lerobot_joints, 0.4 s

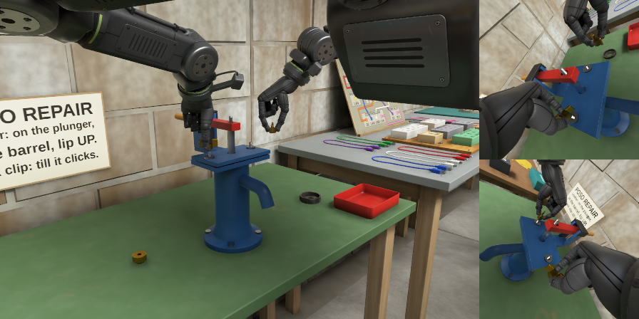R joints 88 44 -104 118 59 -45 38, 467 -54 256, -1 0 -100, 66 75 -1, 3, tips 13 28 104, 13 49 105, 6 38 52, -8 35 47, -18 35 42. L joints 86 52 -105 123 46 -52 57, 473 117 242, 0 1 -100, -87 50 0, 2, tips 13 -27 104, 14 -47 105, 5 -38 52, -9 -36 47, -18 -35 42. Torso joints 801. Base. Camera -193 462 414, 81 -52 -27, -55 -84 -2
{"right_j1.pos": 87.9, "right_j2.pos": 43.6, "right_j3.pos": -104.2, "right_j4.pos": 117.8, "right_j5.pos": 59.2, "right_j6.pos": -45.4, "right_j7.pos": 37.8, "right_grip.pos": 3, "right_thumb_x.pos": 13.1, "right_thumb_y.pos": 28.4, "right_thumb_z.pos": 103.8, "right_index_x.pos": 13.2, "right_index_y.pos": 49.3, "right_index_z.pos": 105.2, "right_middle_x.pos": 5.8, "right_middle_y.pos": 38.2, "right_middle_z.pos": 52.4, "right_ring_x.pos": -8.0, "right_ring_y.pos": 35.2, "right_ring_z.pos": 46.9, "right_little_x.pos": -18.4, "right_little_y.pos": 34.9, "right_little_z.pos": 42.5, "left_j1.pos": 85.8, "left_j2.pos": 51.8, "left_j3.pos": -105.4, "left_j4.pos": 122.5, "left_j5.pos": 45.8, "left_j6.pos": -51.7, "left_j7.pos": 57.5, "left_grip.pos": 3, "left_thumb_x.pos": 12.7, "left_thumb_y.pos": -27.2, "left_thumb_z.pos": 104.0, "left_index_x.pos": 13.5, "left_index_y.pos": -46.8, "left_index_z.pos": 105.0, "left_middle_x.pos": 5.4, "left_middle_y.pos": -37.8, "left_middle_z.pos": 52.5, "left_ring_x.pos": -8.6, "left_ring_y.pos": -35.8, "left_ring_z.pos": 46.8, "left_little_x.pos": -18.3, "left_little_y.pos": -34.8, "left_little_z.pos": 42.4, "t1.pos": 801.2, "forward.pos": 0.0, "left.pos": 0.0, "turn_left.pos": 0.0}

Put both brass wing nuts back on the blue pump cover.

{"right_j1.pos": 85.9, "right_j2.pos": 33.7, "right_j3.pos": -103.8, "right_j4.pos": 109.4, "right_j5.pos": 55.9, "right_j6.pos": -45.8, "right_j7.pos": 43.3, "right_grip.pos": 0, "right_thumb_x.pos": 14.1, "right_thumb_y.pos": 41.3, "right_thumb_z.pos": 100.0, "right_index_x.pos": 15.3, "right_index_y.pos": 35.7, "right_index_z.pos": 100.1, "right_middle_x.pos": 5.8, "right_middle_y.pos": 38.2, "right_middle_z.pos": 52.3, "right_ring_x.pos": -8.1, "right_ring_y.pos": 34.4, "right_ring_z.pos": 47.7, "right_little_x.pos": -18.2, "right_little_y.pos": 34.9, "right_little_z.pos": 42.4, "left_j1.pos": 85.6, "left_j2.pos": 51.9, "left_j3.pos": -105.4, "left_j4.pos": 122.6, "left_j5.pos": 45.4, "left_j6.pos": -51.5, "left_j7.pos": 57.7, "left_grip.pos": 0, "left_thumb_x.pos": 14.2, "left_thumb_y.pos": -41.4, "left_thumb_z.pos": 99.2, "left_index_x.pos": 15.8, "left_index_y.pos": -33.4, "left_index_z.pos": 99.3, "left_middle_x.pos": 5.4, "left_middle_y.pos": -37.8, "left_middle_z.pos": 52.3, "left_ring_x.pos": -9.0, "left_ring_y.pos": -35.2, "left_ring_z.pos": 47.3, "left_little_x.pos": -17.8, "left_little_y.pos": -34.1, "left_little_z.pos": 43.0, "t1.pos": 801.7, "forward.pos": 0.1, "left.pos": -0.1, "turn_left.pos": 0.0}
